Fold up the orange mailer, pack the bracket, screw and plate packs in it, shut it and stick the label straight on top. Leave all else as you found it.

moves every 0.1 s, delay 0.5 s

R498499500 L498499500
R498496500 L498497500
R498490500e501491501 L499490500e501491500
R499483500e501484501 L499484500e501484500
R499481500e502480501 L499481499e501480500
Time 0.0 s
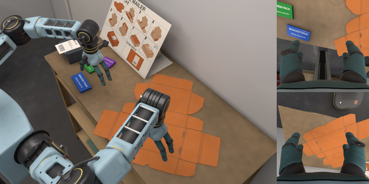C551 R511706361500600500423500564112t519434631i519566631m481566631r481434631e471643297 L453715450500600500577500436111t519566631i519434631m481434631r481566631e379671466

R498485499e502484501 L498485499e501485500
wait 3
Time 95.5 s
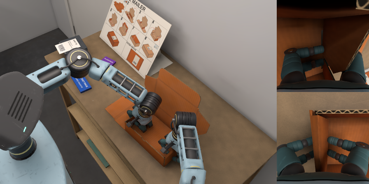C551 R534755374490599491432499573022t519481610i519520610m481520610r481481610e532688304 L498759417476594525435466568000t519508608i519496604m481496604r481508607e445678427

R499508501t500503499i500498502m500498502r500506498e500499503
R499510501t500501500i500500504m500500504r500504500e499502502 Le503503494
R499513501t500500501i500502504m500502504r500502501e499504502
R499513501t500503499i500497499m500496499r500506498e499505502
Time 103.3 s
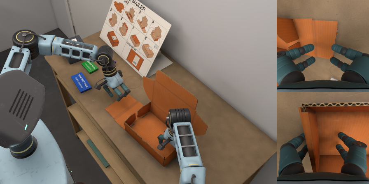C551 R534751379499600500432499573077t519453631i519547631m481547631r481453631e533685302 L476747441523594475436534569036t519526610i519474611m481474611r481526611e388678452

Rm500501500
hold
hold
L501500499
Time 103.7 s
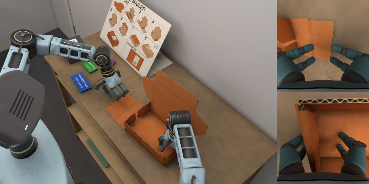C551 R534753379499600501432499573077t519453631i519547631m481546631r481453631e533686302 L475747441523594475435534568036t519526610i519474611m481474611r481526611e388678452

hold
hold
Ri500501501m500501501
L501499499
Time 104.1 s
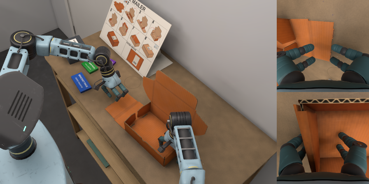C551 R534753379498600502432497573077t519453631i519547631m481547631r481453631e533686302 L475747441523594475435534568036t519526610i519474611m481474611r481526611e388678452

L501498499
Rm500502501
L501499499
hold
Rr500499500
hold
Rm500502500 L501508500
Rt500499500 L502521500
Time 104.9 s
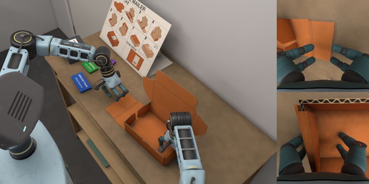C551 R534753379498600502432497573077t519453631i519547631m481547631r481453631e533686302 L475747441523594475435534568036t519526610i519474611m481474611r481526611e388678452

L502528499
L502526499
L503518498
L504510496
L505504495
L506501494
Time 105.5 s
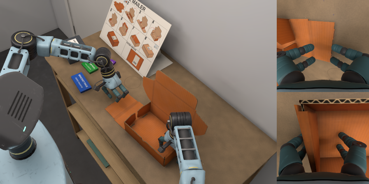C551 R534753379498600502432497573077t519453631i519547631m481547631r481453631e533686302 L476751440523594475435534568036t519526610i519474611m481474611r481526611e390680452

L505496494497500497500
Rt499499500 L505488494492500493500t500501501
Rm500503500r500499500 L505482495487500488500
R499510499498499498500 L505477495483500484500
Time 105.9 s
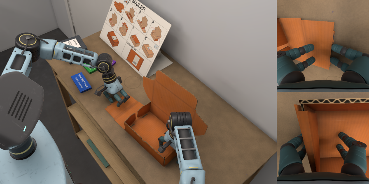C551 R534753379498600502432497573077t519453631i519547631m481547631r481453631e533686302 L477756440523594475435534568036t519526610i519474611m481474611r481526610e392681452

Rm500504500 L506476494482500483500t500498499i500503499m500503499r500497499
Ri500504500 L507475492481500482500t500496498i500505498m500505498r500494497
Rt500500501m500504500 L509476490484500485500
Ri500507501 L512477487489500490500r500495498
